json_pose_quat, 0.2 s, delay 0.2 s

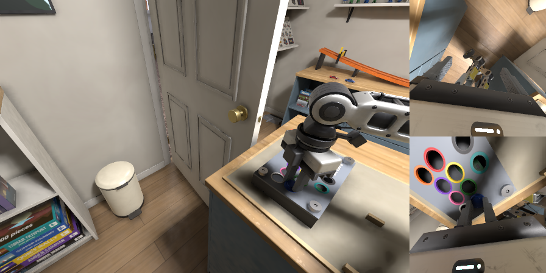R 310 -329 76, 0 0 -100, -99 12 0, 23. L 250 359 195, 0 0 -100, 71 -70 0, 110. Base. Camera 123 -30 416, 76 -27 -59, -34 -94 0
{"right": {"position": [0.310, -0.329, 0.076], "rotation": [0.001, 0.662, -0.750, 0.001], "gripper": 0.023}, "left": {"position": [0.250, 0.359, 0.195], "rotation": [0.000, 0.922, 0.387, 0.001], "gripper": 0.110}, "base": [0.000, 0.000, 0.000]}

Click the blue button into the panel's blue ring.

{"right": {"position": [0.310, -0.328, 0.078], "gripper": 0.033}}
